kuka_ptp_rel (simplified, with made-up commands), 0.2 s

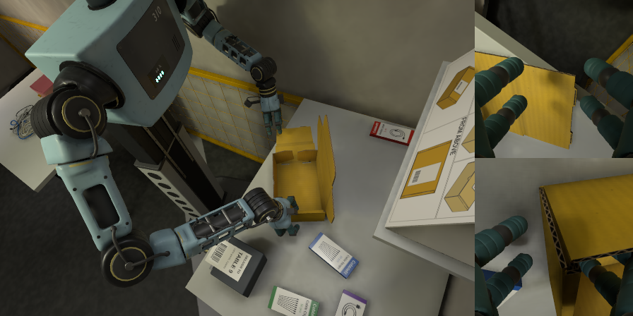R joints 21 44 -63 95 41 -50 -52, 408 -153 31, 23 26 -94, -22 95 21, 40, tips 19 -28 131, 19 28 131, -19 28 131, -19 -27 131. L joints -26 34 -19 113 35 -59 -53, 284 181 35, 15 -33 -93, -22 91 -36, 47, tips 18 32 131, 19 -32 131, -19 -32 131, -19 32 131. Torso joints 870. Base. Camera 515 -429 854, -34 46 -82, 93 29 -22

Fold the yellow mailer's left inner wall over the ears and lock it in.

R: PTP_REL {A1 4.04, A2 -5.67, A3 -2.09, A4 -2.66, A5 -3.84, A6 -10.75, A7 2.55}
R: GRIP(47.7)
R: SET_ring({ring_x 0.0, ring_y -1.1, ring_z -0.5})
L: PTP_REL {A1 0.06, A2 0.02, A3 0.02, A4 -0.09, A5 0.12, A6 0.01, A7 -0.07}
L: GRIP(47.7)
